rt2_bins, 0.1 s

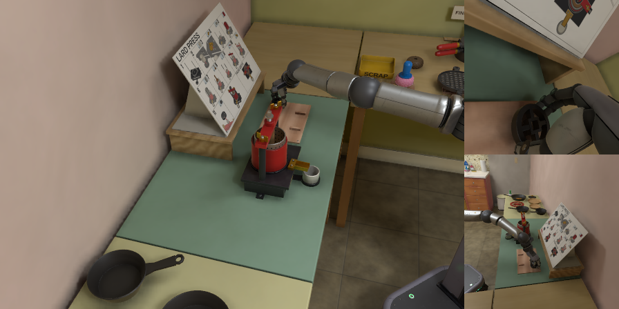R 268 -774 36, 0 0 -100, -9 -100 0, 47, tips 13 9 105, 20 69 105, 4 69 105, -8 34 52. Base. Camera 1022 372 943, -33 -69 -65, -88 47 -5

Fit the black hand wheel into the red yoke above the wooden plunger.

0 133 135 145 128 128 127 152 128 128 128 128 128 128 128 128 128 128 128 128 128 128 128
